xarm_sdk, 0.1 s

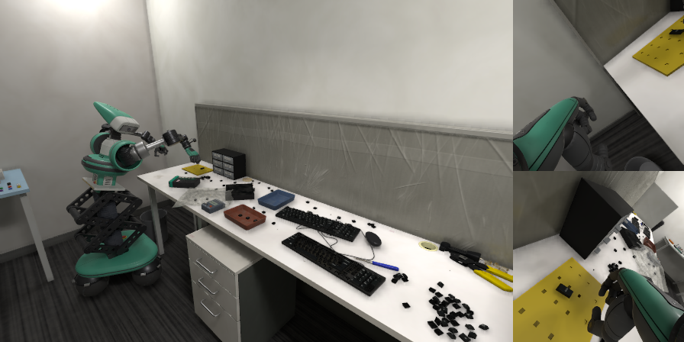R 622 -155 66, 0 1 -100, 14 -99 -1, 10, tips 17 29 106, 17 65 108, 7 43 74, -10 40 66, -21 39 59. L 512 194 86, 0 -1 -100, -100 1 0, 28, tips 16 -17 107, 16 -76 108, 6 -43 75, -10 -40 66, -22 -39 59. Base. Camera -473 -1933 702, 67 67 -33, 70 -71 -1
right.set_servo_cartesian([621.5, -154.9, 65.9, -179.7, -0.1, 8.2])
right.set_gripper_position(87)
right.move_thumb(17.5, 29.2, 106.3)
right.move_index(17.5, 65.0, 107.8)
right.move_middle(6.5, 43.0, 73.6)
right.move_ring(-9.9, 39.9, 65.7)
right.move_little(-21.1, 39.3, 59.2)
left.set_servo_cartesian([512.5, 194.0, 85.8, 180.0, -0.3, -90.4])
left.set_gripper_position(244)
left.move_thumb(16.2, -16.9, 107.0)
left.move_index(16.5, -75.7, 108.1)
left.move_middle(6.2, -43.1, 74.5)
left.move_ring(-10.1, -40.2, 65.9)
left.move_little(-21.5, -38.7, 59.1)
base.move(0.0, 0.0, 0.0)

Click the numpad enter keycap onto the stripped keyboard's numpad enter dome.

right.set_servo_cartesian([660.4, -155.2, 37.4, -179.6, -0.7, 8.7])
right.set_gripper_position(89)
right.move_thumb(17.2, 28.4, 107.2)
right.move_index(17.8, 64.4, 108.0)
right.move_middle(6.5, 43.3, 73.4)
right.move_ring(-10.0, 40.0, 65.4)
right.move_little(-21.6, 39.3, 58.6)
left.set_servo_cartesian([512.7, 194.0, 85.7, 179.9, -0.3, -90.4])
left.set_gripper_position(243)
left.move_thumb(16.2, -17.1, 107.0)
left.move_index(16.5, -75.0, 108.1)
left.move_middle(6.3, -43.2, 73.7)
left.move_ring(-10.1, -40.2, 66.0)
left.move_little(-21.3, -38.7, 59.2)
base.move(0.0, -0.2, 0.0)
